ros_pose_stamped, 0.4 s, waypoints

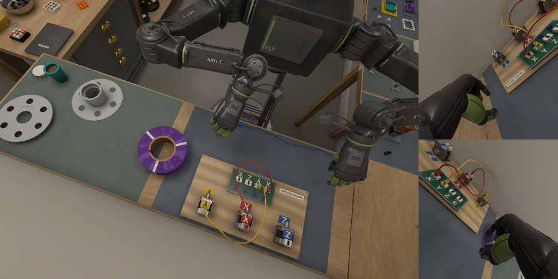R 436 -114 128, 7 -25 -97, 100 2 7, 19, tips 15 23 124, 15 71 125, 6 43 74, -10 40 66, -21 39 60. L 461 271 126, 6 23 -97, -100 1 -6, 20, tips 15 -23 124, 15 -72 125, 6 -44 74, -10 -40 66, -22 -39 59. Base. Camera 703 -105 717, -35 -5 -94, -33 94 7
right_pose: {position: {x: 0.4356, y: -0.1136, z: 0.1284}, orientation: {x: 0.697, y: 0.705, z: -0.063, w: 0.114}}
right_gripper: {position: 0.0191}
right_thumb: {thumb_x: 0.0150, thumb_y: 0.0230, thumb_z: 0.1242}
right_index: {index_x: 0.0153, index_y: 0.0708, index_z: 0.1252}
right_middle: {middle_x: 0.0063, middle_y: 0.0433, middle_z: 0.0744}
right_ring: {ring_x: -0.0098, ring_y: 0.0402, ring_z: 0.0658}
right_little: {little_x: -0.0211, little_y: 0.0394, little_z: 0.0598}
left_pose: {position: {x: 0.4609, y: 0.2711, z: 0.1256}, orientation: {x: -0.702, y: 0.701, z: 0.061, w: 0.105}}
left_gripper: {position: 0.0198}
left_thumb: {thumb_x: 0.0153, thumb_y: -0.0227, thumb_z: 0.1244}
left_index: {index_x: 0.0153, index_y: -0.0716, index_z: 0.1253}
left_middle: {middle_x: 0.0064, middle_y: -0.0436, middle_z: 0.0743}
left_ring: {ring_x: -0.0098, ring_y: -0.0402, ring_z: 0.0660}
left_little: {little_x: -0.0215, little_y: -0.0391, little_z: 0.0594}
base: {forward: 0.0000, left: 0.0000, turn_left: 0.000}

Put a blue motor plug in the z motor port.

right_pose: {position: {x: 0.4262, y: -0.1387, z: 0.1353}, orientation: {x: 0.665, y: 0.678, z: -0.195, w: 0.243}}
right_gripper: {position: 0.0189}
right_thumb: {thumb_x: 0.0152, thumb_y: 0.0228, thumb_z: 0.1242}
right_index: {index_x: 0.0152, index_y: 0.0709, index_z: 0.1251}
right_middle: {middle_x: 0.0063, middle_y: 0.0433, middle_z: 0.0745}
right_ring: {ring_x: -0.0098, ring_y: 0.0401, ring_z: 0.0655}
right_little: {little_x: -0.0208, little_y: 0.0394, little_z: 0.0599}
left_pose: {position: {x: 0.4263, y: 0.3156, z: 0.1343}, orientation: {x: -0.668, y: 0.678, z: 0.197, w: 0.235}}
left_thumb: {thumb_x: 0.0151, thumb_y: -0.0221, thumb_z: 0.1244}
left_index: {index_x: 0.0153, index_y: -0.0717, index_z: 0.1255}
left_middle: {middle_x: 0.0063, middle_y: -0.0437, middle_z: 0.0745}
left_ring: {ring_x: -0.0099, ring_y: -0.0402, ring_z: 0.0659}
left_little: {little_x: -0.0213, little_y: -0.0393, little_z: 0.0595}
base: {forward: -0.0015, left: 0.0014, turn_left: 0.000}
